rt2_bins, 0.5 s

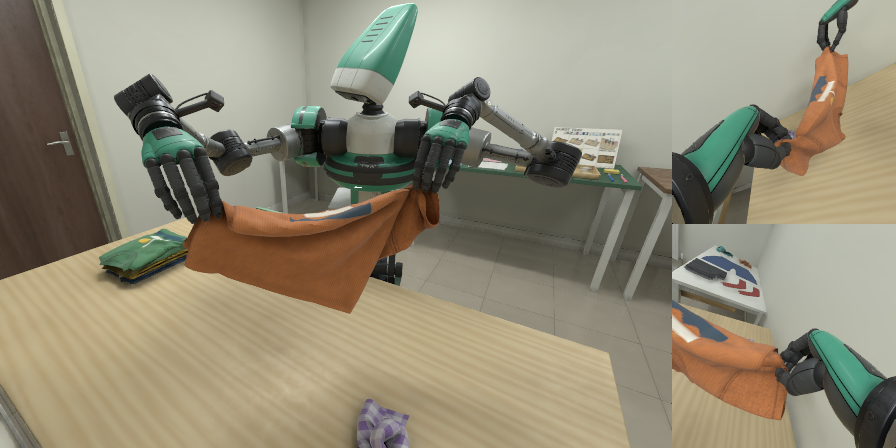R 686 -168 1133, 10 32 -94, 68 67 30, 0, tips 17 43 122, 21 59 125, 4 57 125, -12 53 122, -28 55 110. L 470 141 1131, 24 -22 -95, -92 25 -29, 0, tips 15 -47 121, 21 -59 126, 3 -55 124, -12 -52 122, -28 -54 109. Base. Camera 1064 101 1286, -90 -19 -38, -21 98 -1

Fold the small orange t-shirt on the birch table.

0 128 128 128 128 128 128 254 128 128 128 128 128 128 128 128 128 128 128 128 128 128 128 128 128 128 128 128 128 255 128 128 128 128 128 128 128 128 128 128 128 128 128 128 128 128 128 128
